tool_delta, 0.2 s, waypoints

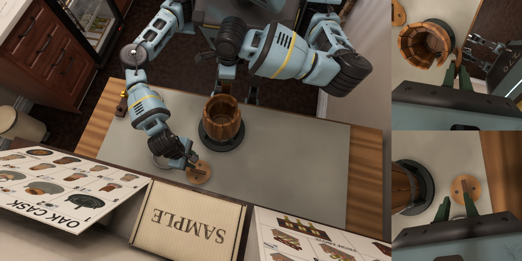R -98 822 186, 37 93 -8, -27 2 -96, 32. L 39 632 431, -1 99 11, 14 -11 98, 12. Base. Camera 929, -10 93 35, 99 11 0

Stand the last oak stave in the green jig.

R509519516498492501500 L473492498503497535488 B500500500
